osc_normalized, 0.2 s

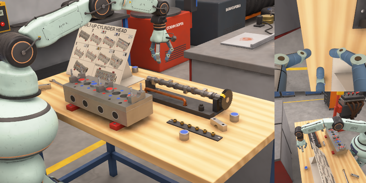R 666 -95 106, -1 0 -100, -84 54 1, 44, tips 0 -30 147, 26 15 146, -26 15 146. Base. Camera -648 -1248 655, 65 66 -38, 69 -72 -6

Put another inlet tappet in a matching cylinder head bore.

[0.040, 0.300, -0.079, -0.006, -0.010, 0.125, 0.39, 0.000, 0.000, 0.000, 0.000, 0.000, 0.000, 0.000, 0.000, 0.000, 0.000, 0.000, 0.000]
